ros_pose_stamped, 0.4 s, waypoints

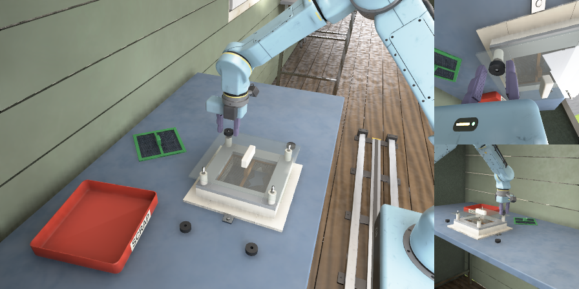R 579 -160 98, -1 1 -100, -100 2 1, 36. Base. Camera 337 546 585, 31 -75 -58, -92 -38 0
pose: {position: {x: 0.5791, y: -0.1599, z: 0.0980}, orientation: {x: -0.701, y: 0.713, z: 0.005, w: 0.001}}
gripper: {position: 0.0357}
base: {forward: 0.0000, left: 0.0000, turn_left: 0.000}

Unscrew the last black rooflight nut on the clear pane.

pose: {position: {x: 0.5857, y: -0.1467, z: 0.0978}, orientation: {x: -0.331, y: 0.944, z: 0.004, w: 0.000}}
base: {forward: 0.0000, left: -0.0004, turn_left: 0.000}
